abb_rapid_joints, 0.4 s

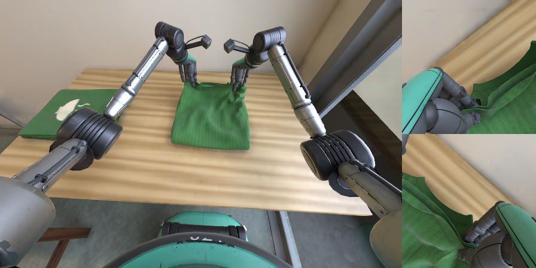R joints 61 15 -30 77 32 -86 21, 649 -108 890, -14 10 -99, 98 15 -12, 0, tips 15 36 125, 21 51 126, 2 50 125, -13 47 122, -27 49 109. L joints 68 12 -38 69 35 -82 26, 666 68 893, -13 -11 -99, -98 13 12, 0, tips 16 -38 124, 22 -52 126, 3 -46 125, -12 -47 122, -28 -48 109. Torso joints 211. Base. Head 3 46. Camera 150 4 1248, 57 4 -82, 5 -100 -1
T_ROB_R: MoveAbsJ [61.1,15.1,-30.2,76.9,32.4,-86.0,20.6], vmax, fine, tool0;
T_ROB_R: g_MoveTo 0.0;
T_ROB_R: Set_thumb [15.2,35.8,124.8];
T_ROB_R: Set_index [21.3,51.5,126.0];
T_ROB_R: Set_middle [1.5,49.9,125.4];
T_ROB_R: Set_ring [-12.7,47.2,121.8];
T_ROB_R: Set_little [-27.3,48.9,109.3];
T_ROB_L: MoveAbsJ [67.7,12.3,-38.3,69.3,34.6,-81.9,26.3], vmax, fine, tool0;
T_ROB_L: g_MoveTo 0.0;
T_ROB_L: Set_thumb [16.3,-38.1,124.5];
T_ROB_L: Set_index [21.8,-51.6,126.1];
T_ROB_L: Set_middle [2.9,-46.2,125.1];
T_ROB_L: Set_ring [-12.5,-47.1,121.6];
T_ROB_L: Set_little [-27.8,-48.5,109.4];
Set_torso [210.6];
Set_base [0.0,0.0,0.0];
Set_head [2.9,45.7];

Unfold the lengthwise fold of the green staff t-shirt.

T_ROB_R: MoveAbsJ [60.7,18.3,-29.5,86.3,34.2,-89.1,23.2], vmax, fine, tool0;
T_ROB_R: Set_thumb [21.0,80.3,99.8];
T_ROB_R: Set_index [18.3,24.2,111.6];
T_ROB_R: Set_middle [5.5,37.7,118.3];
T_ROB_R: Set_ring [-12.6,47.1,121.8];
T_ROB_R: Set_little [-27.3,49.4,109.3];
T_ROB_L: MoveAbsJ [66.6,15.3,-36.8,80.1,34.6,-86.5,29.1], vmax, fine, tool0;
T_ROB_L: Set_thumb [21.4,-79.8,100.0];
T_ROB_L: Set_index [18.2,-26.4,112.9];
T_ROB_L: Set_middle [4.9,-36.1,118.3];
T_ROB_L: Set_ring [-12.3,-46.9,121.1];
T_ROB_L: Set_little [-27.8,-48.4,109.4];
